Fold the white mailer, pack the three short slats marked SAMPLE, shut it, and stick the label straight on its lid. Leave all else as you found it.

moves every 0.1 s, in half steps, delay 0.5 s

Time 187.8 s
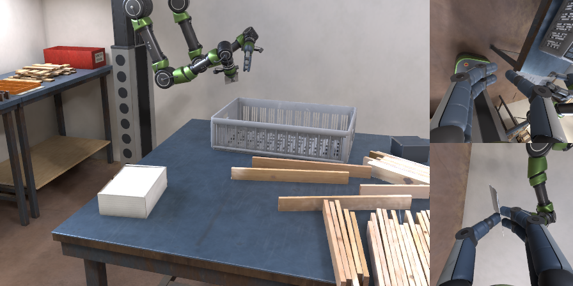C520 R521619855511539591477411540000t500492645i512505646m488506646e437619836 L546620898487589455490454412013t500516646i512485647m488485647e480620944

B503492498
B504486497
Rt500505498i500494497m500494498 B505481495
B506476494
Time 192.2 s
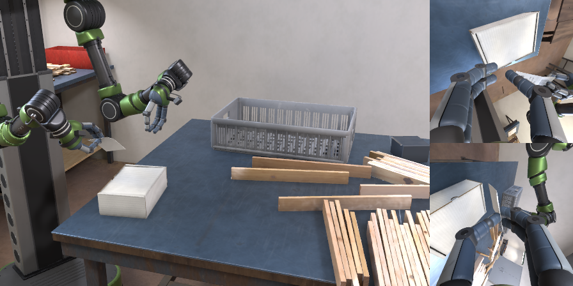C520 R403619602547539579496411546000t500492645i512505646m488506646e319619620 L443620631470589464455454423013t500516646i512485647m488485647e402621702

hold
hold
hold
hold
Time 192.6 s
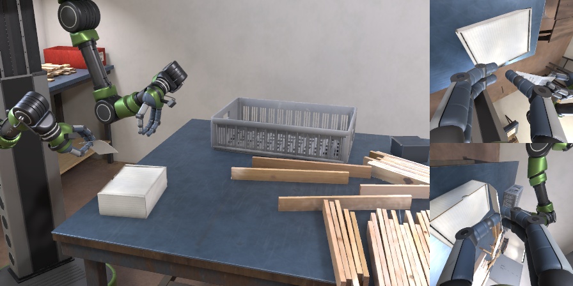C520 R399619596548539579496411546000t500492645i512505646m488506646e314619614 L439620625470589465454454424013t500516646i512485647m488485647e398621695

hold
hold
hold
R537514509501496510500m500493497 L492522503496484499500
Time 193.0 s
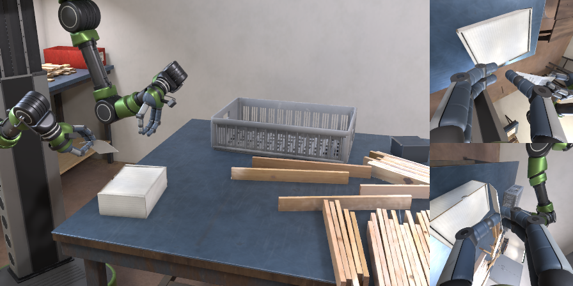C520 R399619597548539579496411546000t500492645i512505646m488506646e313619613 L439620625470588465454454424013t500516646i512485647m488485647e398621695

R578528513504494518500 L486548503493470499500
R606538516504492524500 L482566504492462497500
R610540514503490525500 L486570503492462497500
R612542513500490525500 L484570501494462494500
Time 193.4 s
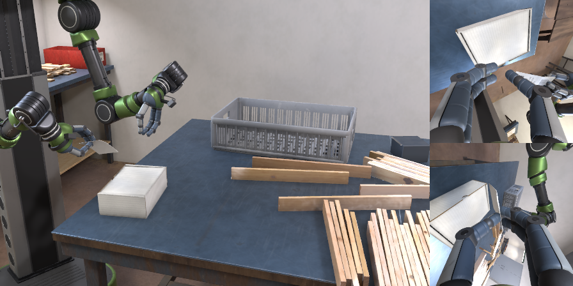C520 R399619596548539579496411546000t500492645i512505646m488506646e314619613 L439620625470588465454454424013t500516646i512485647m488485647e398621694

R605540511499490527500 L486566500496462493500
R572526510 L489544500497474492500
L492522500499486496500
R506502503499500501500
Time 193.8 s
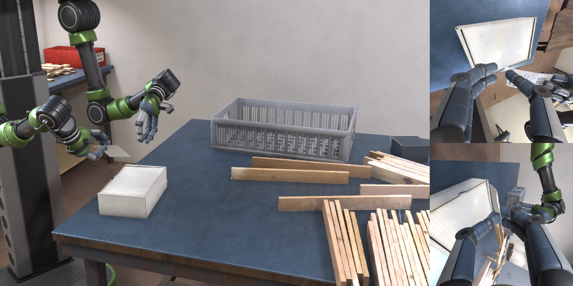C520 R415626599539542582505410544000t500492645i512505646m488505646e327612609 L437630625478587456469451419013t500516646i512485647m488485647e384624702

hold
L497498500
R497502500
R499518499500498494500 L497498500
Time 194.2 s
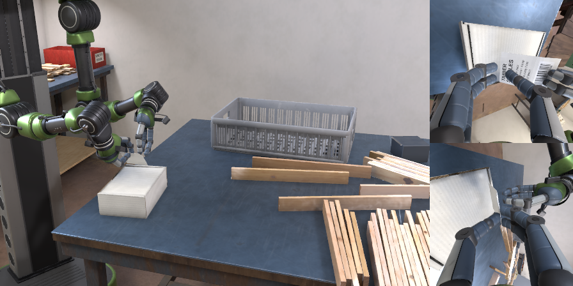C520 R429631600529546584514411544000t500492645i512505646m488505646e341602605 L436639625490587451482450415013t500516646i512485647m488485647e373625708

R497536497500496489500 L494498497
R496540499 L493500493
R496534499 L493502490
R494526494496500499500 L493506484
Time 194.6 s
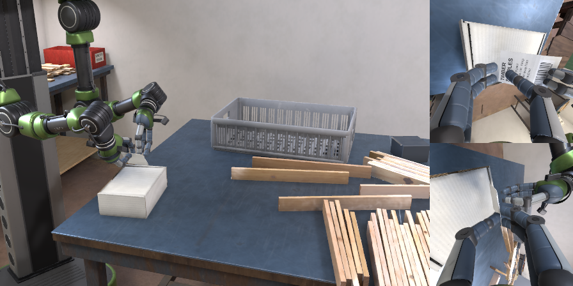C520 R429631600529547583514412545000t500492645i512505646m488505646e341602605 L436639625490587451483450415013t500516646i512485647m488485647e372625708

R494524489492500500500 L492510477
R496524484484500501500 L492516472
R494526483477500503500 L492520469
R494526486469500506500 L492526469
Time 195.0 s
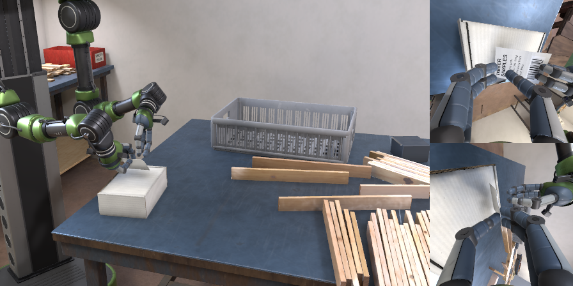C520 R429637600530545584509411545000t500492645i512505646m488505646e340603605 L435639624490587451483450415013t500516646i512485647m488485647e372625708

R494528489465500507500 L493530470
R497526492465502507500 L493532476
R499524496467500507500 L494532480
R497516497477500506500 L496528484
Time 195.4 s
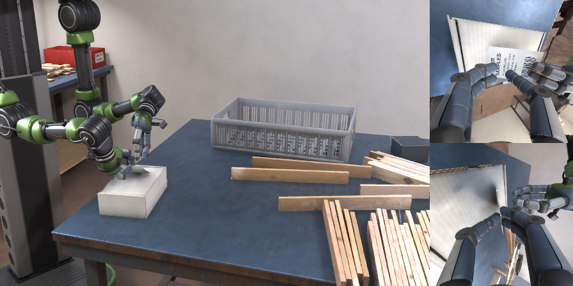C520 R429642598530550581509414550000t500492645i512505646m488505646e339604605 L434642620490587451483450415013t500516646i512485647m488485647e373625708

L494526489
L497524494
L497524497
L497518500
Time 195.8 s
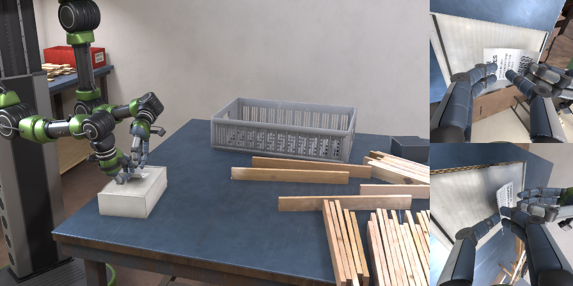C520 R428647595527567569513426566000t500492645i512505646m488505646e339605609 L433647615490587451483450415013t500516646i512485647m488485647e374625707

hold
hold
Li500494503m500495502
Li500493503
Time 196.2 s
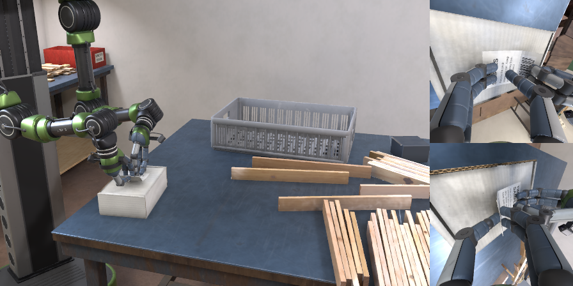C520 R428649595526572564514432572000t500492645i512505646m488505646e339606611 L433652613490587451483450415012t500516646i512486646m488486646e374625707

Rt500504499i500496498m500495498 Li500492504m500493503
Rt500501499i500499499m500498499 L497516497i500491504
Rt500499500i500501500m500501500 L497524497i500490504m500492504
Rt500498500i500502500m500502500 Li500489504m500491504
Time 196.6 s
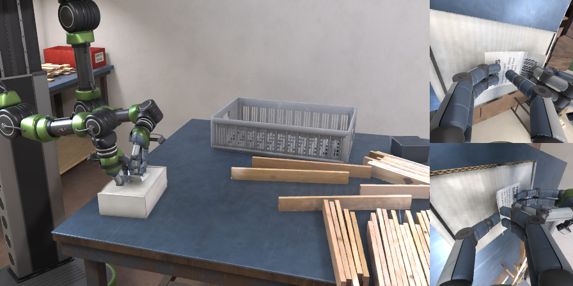C520 R428649595526573564514432572000t500492645i512505646m488505646e339606611 L433653613490587451482450415009t500516646i512490645m488490645e373625707

Rt500497500i500504500m500504500 L497524497i500487505m500489504
Rt500495500i500505500m500505500 Li500485505m500487505
R497500494t500492500i500508500m500508500 Li500483506m500486505
R499500493t500492500i500507501m500507500 Li500482506m500485506
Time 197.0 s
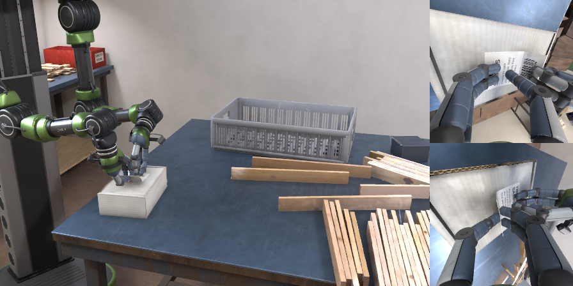C520 R428649595526572564514432572000t500491645i512505646m488505646e339606611 L433653613490587451482450415009t500516646i512490645m488490645e373625707

R497500492t500493500 Li500481506m500484506
R497500489t500495501i500503501 Li500479506m500482506
R497500486 Li500478507m500481506
R497498483 Li500477507m500480506
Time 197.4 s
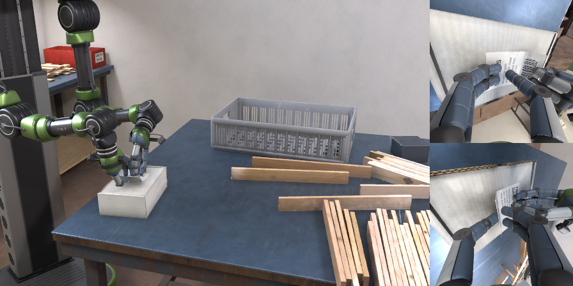C520 R428649595526572564514432572005t500487645i512509645m488509646e339606610 L433653613491587451482450415007t500516646i512492644m488491644e374625707

R496498479t500499500 Li500476507m500479506
R494496475 Li500475507m500478506
R494498472t500500499 Li500473507m500477507
R494500475t500503500 Li500473507m500477507
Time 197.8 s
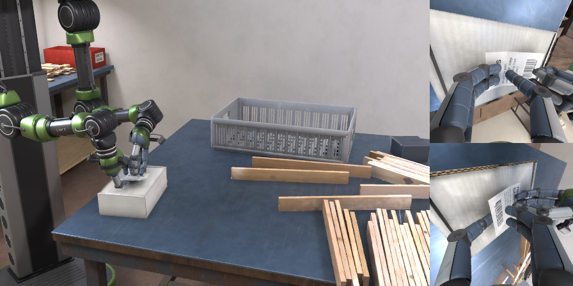C520 R427649594526572564514432572018t500480646i512515646m488515646e339606610 L433653613490587451482450415007t500516646i512491644m488491645e374625707

R496500473t500504500 Li500472506m500477506
R496500479 Li500472506m500476506
Li500471506
R500500497 Lm500475506
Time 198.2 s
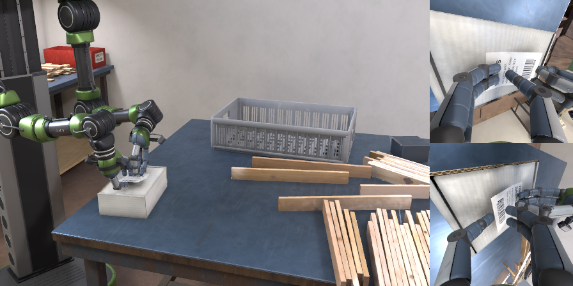C520 R427649590526572564514432572019t500479646i512515647m488515646e340605608 L433653613491586451482450415009t500516646i512490645m488489645e374625707

Li500470506
Li500469506m500474506
hold
Li500468506m500473506
